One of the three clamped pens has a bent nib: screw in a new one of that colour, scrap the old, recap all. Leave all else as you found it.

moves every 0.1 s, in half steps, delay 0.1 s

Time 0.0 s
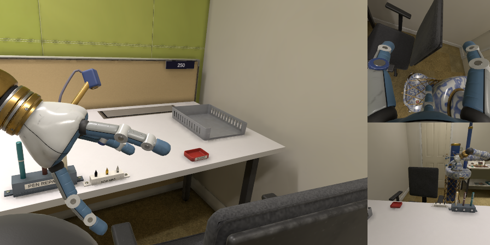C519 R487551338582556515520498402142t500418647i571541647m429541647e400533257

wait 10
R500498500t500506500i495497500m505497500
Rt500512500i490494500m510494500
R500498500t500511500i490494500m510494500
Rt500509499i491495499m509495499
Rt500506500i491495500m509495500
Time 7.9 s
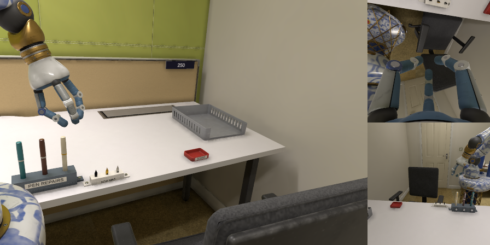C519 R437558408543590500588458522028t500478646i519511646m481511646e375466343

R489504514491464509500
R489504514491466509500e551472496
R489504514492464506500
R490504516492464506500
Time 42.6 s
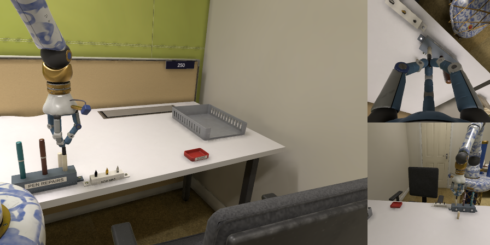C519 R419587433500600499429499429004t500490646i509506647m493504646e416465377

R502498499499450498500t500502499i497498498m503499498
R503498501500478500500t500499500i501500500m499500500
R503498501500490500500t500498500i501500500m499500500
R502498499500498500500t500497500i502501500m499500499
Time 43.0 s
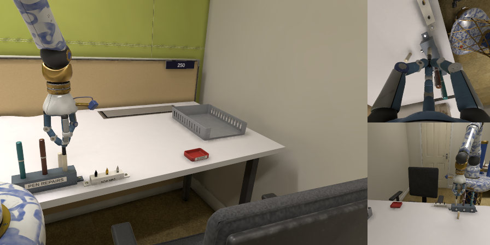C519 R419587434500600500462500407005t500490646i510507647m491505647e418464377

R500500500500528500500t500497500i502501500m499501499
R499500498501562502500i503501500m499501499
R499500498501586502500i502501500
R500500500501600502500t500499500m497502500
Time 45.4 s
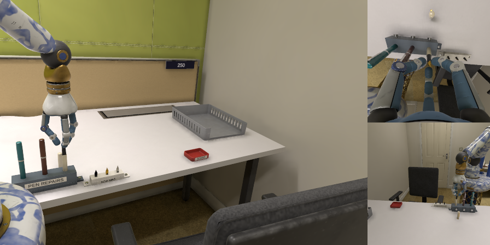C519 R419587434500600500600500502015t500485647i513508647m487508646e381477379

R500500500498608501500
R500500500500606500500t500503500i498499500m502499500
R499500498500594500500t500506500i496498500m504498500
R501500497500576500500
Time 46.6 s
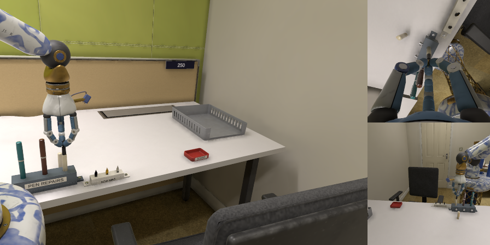C519 R419587433500600500548500412003t500490647i508505647m493504646e371486379

R503498501500408500500i491493495m508496496
R501498502500398500500i490492494m509495494e530472497
R500498500501394497500t500508496m510495494
R498498501501392497500t500509495i489491493m511495493
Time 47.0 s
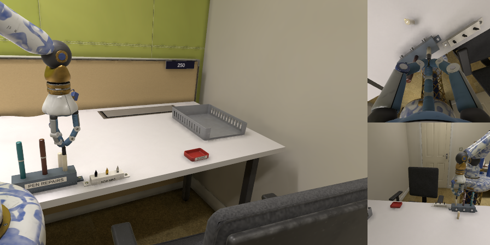C519 R419587433500600499593500463002t500491647i507506647m493504646e378479379

R499496503500394500500
R499496503500394500500t500508496i490490493e537474498
R498496501502392499500
R498496501501392497500
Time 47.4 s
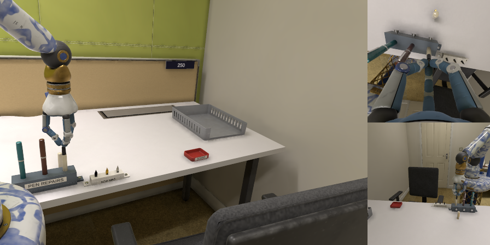C519 R420587433500600500591500542002t500491646i507506647m493504646e387473378

R498498501499394498500
R498496501499394498500e535484499
R498496501500396500500
R498496501500392500500
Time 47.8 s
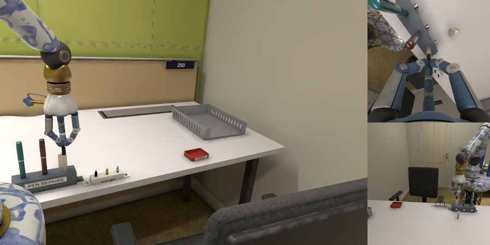C519 R420587433500600500532500595002t500491646i507506647m493504646e395469378

R497496499499394498500
R497496499499394498500e529490495
R497498499499394498500
R499500498499394498500
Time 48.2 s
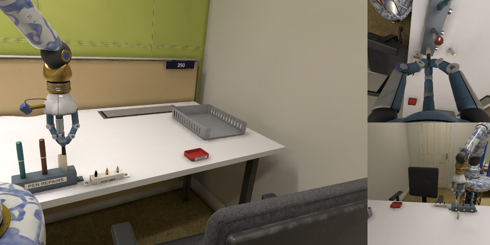C519 R420587434500600500462500593001t500491647i507505647m493504646e400467377

R502500499501394497500
R500498500499392498500
R501500497499396498500
R502500499501394497500e522496500
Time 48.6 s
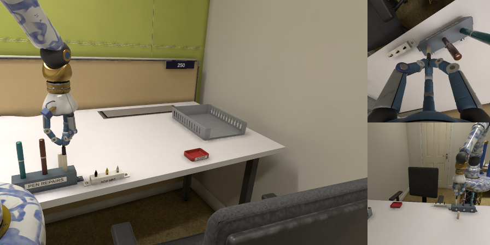C519 R419587434500600500407500536000t500491646i507505647m495504645e407465377

R500498500501394497500i490490493m508496496
R501498497498394496500
R504500498498396496500
R503500501499408498500
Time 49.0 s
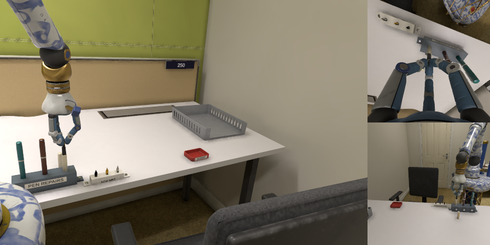C519 R419587433500600500414500448001t500490647i508504647m495504645e414464377

R500500500500422500500
R500498500500440500500
R503494501499460498500
R501494502500480500500t500509495m506495496
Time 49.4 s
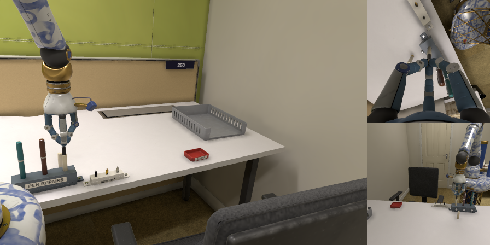C519 R419587433500600500450499413001t500490647i508504647m495504645e418464377

R500498500500494500500t500508496i491491494m504496497
Rt500507497i492492495m503497499
hold
Rt500508496i492492494m503498498
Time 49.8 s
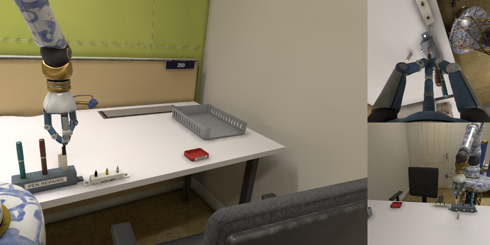C519 R419586433500600499459499409001t500490647i509504647m495503645e419464376

R500492500
R502482499502500499500
R505472502504502498500
R512464506504504500500
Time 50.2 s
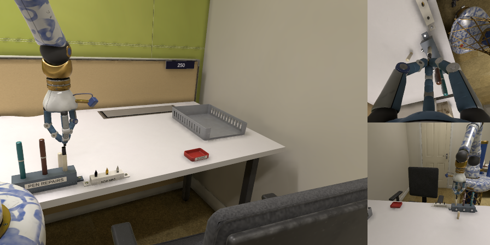C519 R420583433500600500459500409001t500490647i509504647m495504645e419462374

R532458516508506498500
R553456528514508498500
R569464538519510498500t501508496i491492494m503497498e511492486
R583474545521512497500i490492494
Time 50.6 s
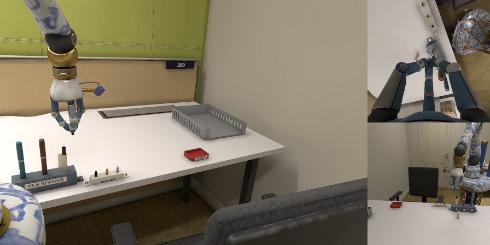C519 R426575437501600507455507411001t500490647i509504647m495504645e421460370

R585484548522512494500t501509495i490492493m504496497
R589492547522512494500t501510495i489491493m505495497
R587498547520512495500t501510495i488490492e536512516
R588502549517514494500t501510495e549516519
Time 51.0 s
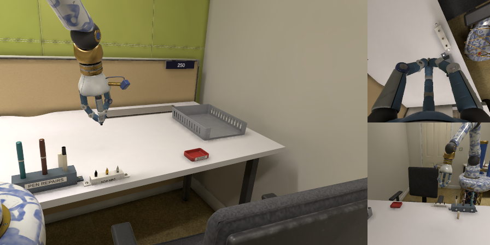C519 R445572448505597522447522418001t500490647i508504647m495503645e425461371

R588504549515514495500t501510495e555520523
R588506549512512497500t501510495e557526526
R588510549510512498500e550532531
R588514549507512497500
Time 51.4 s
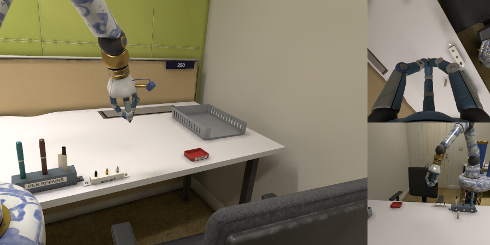C519 R464573460511594531440531426001t500490647i508504647m495503646e437466376

R585516548505512497500
R586518550504514498500
R586520550504514498500
R584522551505512497500
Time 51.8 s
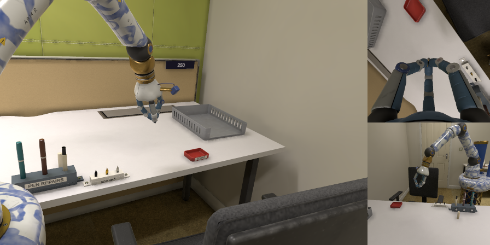C519 R486577472515593533433535434001t500490647i508504647m495503646e448478387

R583524549506512499500
R582528547508512498500
R582534547510512498500
R578538547512512497500
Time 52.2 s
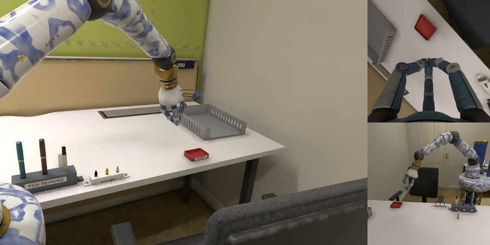C519 R505583483519591536428538442001t500490647i508504647m495503646e458494395

R574546544514512496500t501510494m504496497
R566552542514512493500
R551554533513512494500
R535552523512508497500
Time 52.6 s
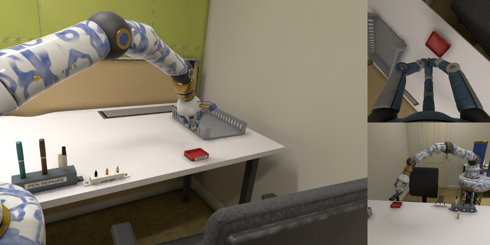C519 R519591491524588541424543451001t500490647i508504647m495503645e463509400

R520540515510506498500t501510495m504497498
R508526507
R502512504
hold
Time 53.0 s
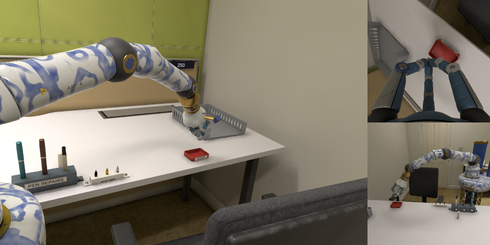C519 R524600495528585544423547458001t500490646i508504647m494503646e466519402

hold
R497500499
hold
hold
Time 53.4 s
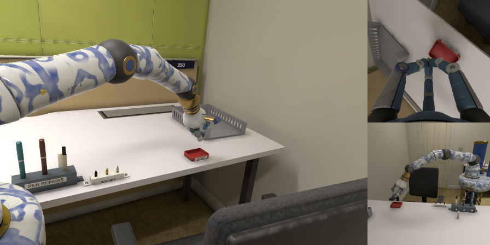C519 R525601495528585545423548458001t500490646i508504647m494503646e466519402

R497506499
R496514497
R494528496
R493538494
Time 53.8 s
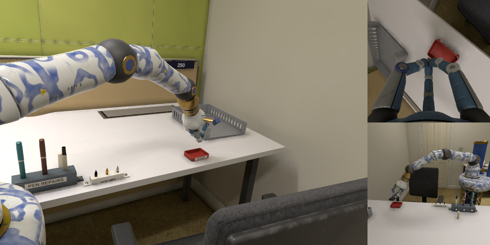C519 R524602495528585545423548458001t500490646i508504647m494503646e466519402

R494538496
R497530499
R500520500
R500514500
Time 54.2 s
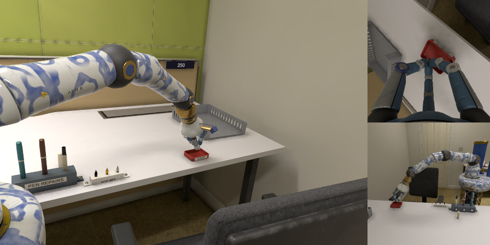C519 R523610494528585544423548458001t500490646i508504647m494503646e466523403

R500508500
hold
Rt501510495i489490492m503496498
hold
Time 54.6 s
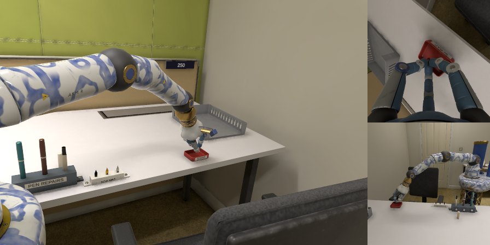C519 R523612494528585544423548458001t500490646i508504647m494503646e466524403

Rt501508496i492492494m502497498
Rt500503499i497497499m501499500
Rt500499500i501500500m500501500
Rt500499500i501501500m499501500
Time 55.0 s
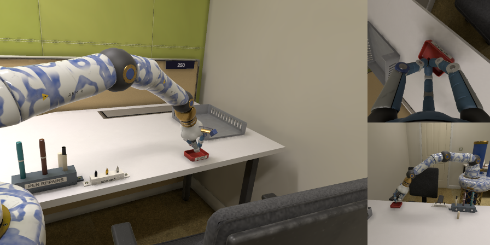C519 R523612494528585544423548458002t500489647i508504647m494503646e466524403

Rt500498499i501501499m498501499
Rt500498499i502501499
Rt500496499i504502499m495503500
Rt500496500i504502500m495503501
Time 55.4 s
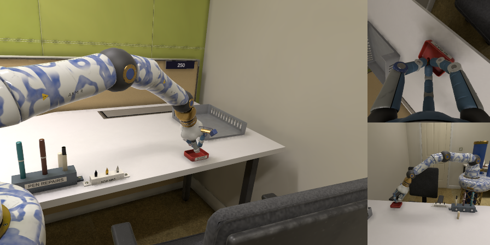C519 R523612494528585544423548458006t500487646i510506647m493504645e466524403

Rt500499500m495503501
hold
R500498500
R500490500
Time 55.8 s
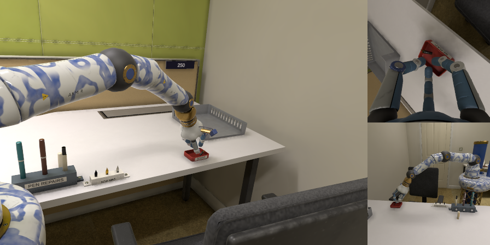C519 R523612494528585544423548458014t500484646i514508647m487507646e466524403

R499478498t500498500i501501500m498501500
R498460496
R492446493496498502500
R474436482490494502500
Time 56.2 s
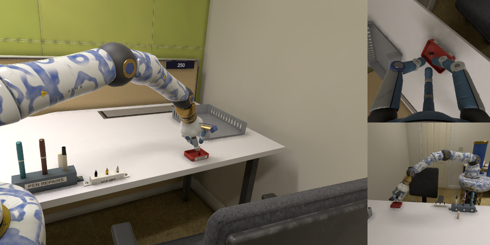C519 R523607494528585545423548458017t500483646i514508647m486508646e465520402

R452438465485490505500e476418487
R437450455483488506500
R427462448485488505500
R421472445488488503500
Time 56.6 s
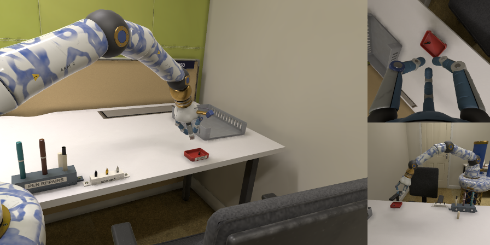C519 R511593485522590538425541447018t500483646i515509647m485508646e459498397

R420478443490488502500
R419484441492488502500
R417490442495488503500e473438462
R416494440493488503500
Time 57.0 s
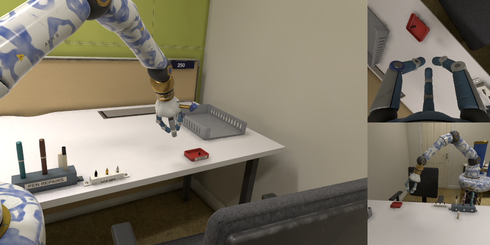C519 R494589473519592535430537439018t500483646i515509647m485508646e452482389

R416496440490488502500
R415500443488488503500
R416504445486486507500
R418510444478486510500
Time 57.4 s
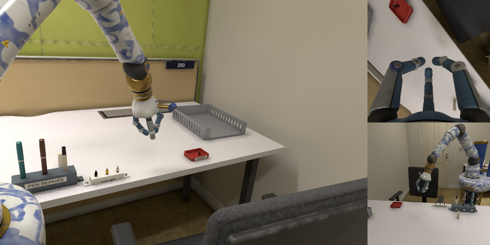C519 R476588460514594530435532431018t500483646i515509647m485508646e445473383

R418514444474488510500
R421522446471488509500
R425530449469488510500
R441538459474490510500
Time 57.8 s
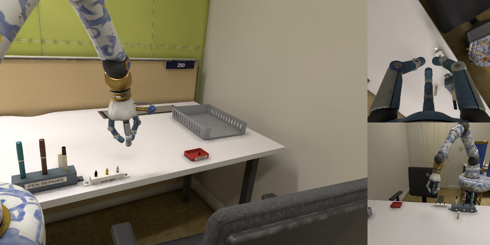C519 R458591447505599513441514420018t500483646i515509647m485508646e441471382

R458540471481492507500
R475534485489494505500
R488524493493496503500
R496512497
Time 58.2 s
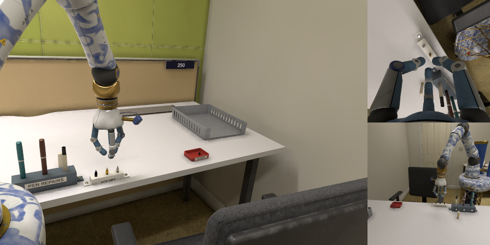C519 R450599441500600501445501416018t500483646i515509647m485508646e441475387

hold
hold
R498506501
R496518500
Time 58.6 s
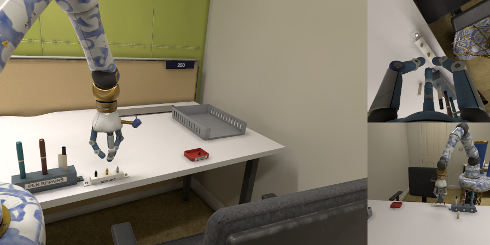C519 R450600441500600500446500416018t500483646i515509647m485508646e441475387

R494532501
R492540502
R494540501
R496536500
